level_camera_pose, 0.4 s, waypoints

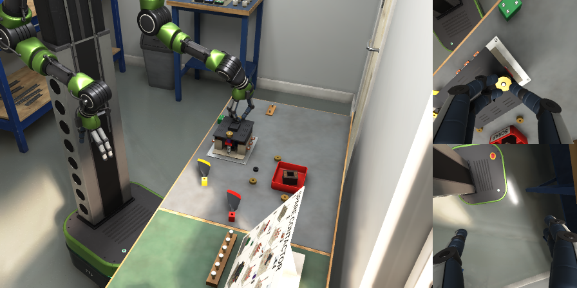R -408 845 1145, 2 100 -4, 77 -4 -64, 126, tips 0 -75 146, 12 74 147, -12 74 147. L 114 872 1404, -4 100 -2, 90 5 43, 13, tips 0 16 144, 12 -19 147, -12 -10 145. Base. Camera 1732, 1 58 81, 100 -2 0
R398711536502600496577496436126t500500500i500500500m500500500 L528718601496600498590505543013t500500500i500500500m500500500 B500500500

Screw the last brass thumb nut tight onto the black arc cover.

L528718602496600498590505543016t500502500i500498500m500497500
